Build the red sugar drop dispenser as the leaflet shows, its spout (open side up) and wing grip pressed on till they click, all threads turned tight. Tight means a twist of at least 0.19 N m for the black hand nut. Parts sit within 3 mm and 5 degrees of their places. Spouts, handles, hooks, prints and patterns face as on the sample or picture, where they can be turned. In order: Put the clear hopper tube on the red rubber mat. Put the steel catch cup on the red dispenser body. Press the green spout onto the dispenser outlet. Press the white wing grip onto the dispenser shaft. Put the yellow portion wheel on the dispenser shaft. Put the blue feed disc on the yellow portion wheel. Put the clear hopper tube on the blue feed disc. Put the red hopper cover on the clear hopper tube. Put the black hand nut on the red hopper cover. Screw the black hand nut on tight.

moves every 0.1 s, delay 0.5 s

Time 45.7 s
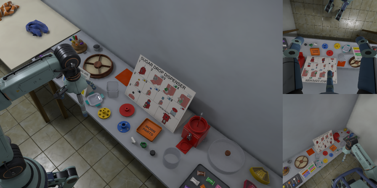C554 R436727405500600500464500593142t500418647i571541647m429541647e366684359

hold
B503501502
B510505509
B519511517
B529517525
B539523533
B545527539
B550530544
B554532548
B557534551
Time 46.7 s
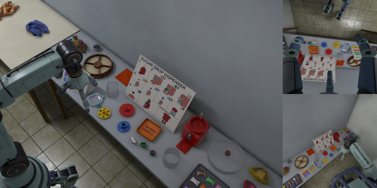C554 R438727412500600500461500592142t500418647i571541647m429541647e369684362

B558535551
B556534549
B553532547
B547528542
B541524537
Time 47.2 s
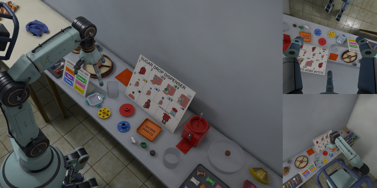C554 R447727448500600500447500585142t500418647i571541647m429541647e385684386

B534520530
B527515523
B518510515
B507504507
hold
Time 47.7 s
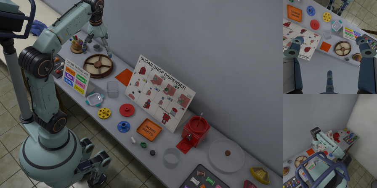C554 R450727489500600499433500574142t500418647i571541647m429541647e400684418

hold
hold
hold
hold
hold
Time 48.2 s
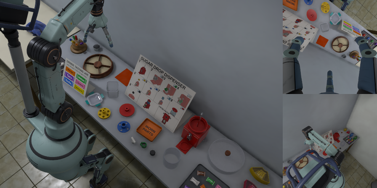C554 R449727504500600499428500570142t500418647i571541647m429541647e404684432

R505503494500502500500t500504500i496498500m504498500
R511507488499504500500t500512500i490494500m510494500
R520512478499508501500i490494500m510494500
R527516468498511501500t500510499i491495499m509495499
R533519461498513500500t500506500i497498500m503498500
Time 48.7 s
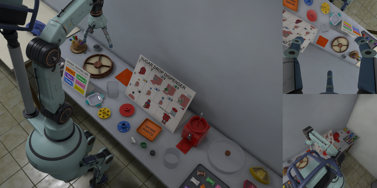C554 R449727503500600499429500570142t500418647i571541647m429541647e404684431

R536522457497514500500t500501500i500501500m500501500
R537523456497515500500t500504502i488493502m512493502
R537524456497515500500t500499500i498499500m502499500
R537524454498515500500t500505501i492495501m508495501
R536523455498514499500t500520499i477487498m523487498
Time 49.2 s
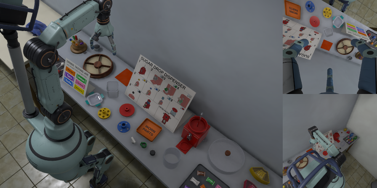C554 R458733492498600498439501579120t500432647i559534647m441534647e402684430

R537524454498514499500t500500499i503502499m497502499
R536524455498514500500
R536525454498515500500i516509499
R535524454498514499500
R535525453498514499500
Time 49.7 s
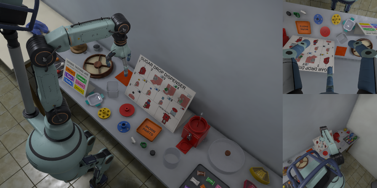C554 R478745468496600496463502593108t500436648i552530648m448530648e401684434

R535525453499514499500
R535525454499514498500m499500500
R534525454499514498500
R534525454499514498500
R533526454499513499500
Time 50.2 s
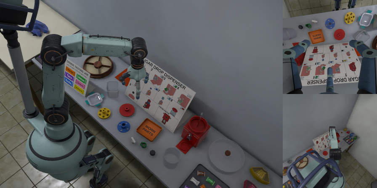C554 R497758443494600495488504599114t500434647i556533647m444533647e413686437

R533526453499513498500
R533527453500514498500
R532528453500514497500
R532529453500515497500
R532530454500515497500
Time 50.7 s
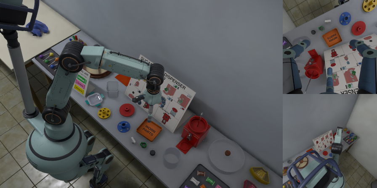C554 R515772418494600496514505599115t500434646i557533647m443533647e432692433

R531532456500516497500
R529536459501517497500
R525539464501517497500
R516537477501512498500
R507530492500506499500
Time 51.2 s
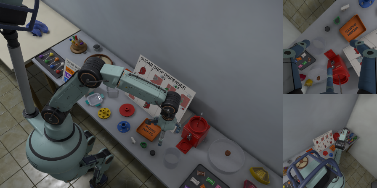C554 R532786393496600498540503592115t500434646i557533647m443533647e452703422

R502517500
R501506501
hold
hold
R496500507t500505500i496498500m504498500
